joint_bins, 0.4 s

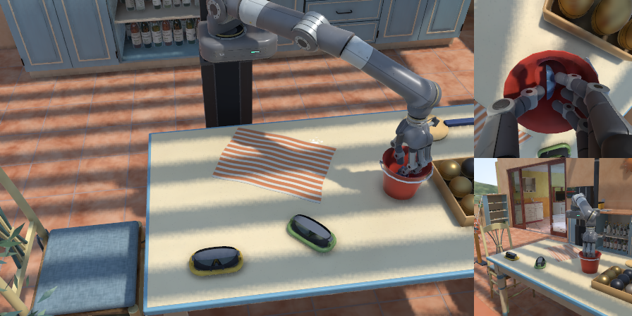R joints -37 81 24 29 -49 81 6, 639 536 116, 4 4 -100, 94 34 5, 30, tips 0 -28 175, 30 11 177, 0 25 176, -30 10 176. Torso joints 829. Camera 1703 -139 1203, -73 7 -68, 12 99 -2

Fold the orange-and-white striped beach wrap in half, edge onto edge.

128 128 128 128 128 128 128 63 128 129 129 128 135 129 128 128 129 128 137 129 128
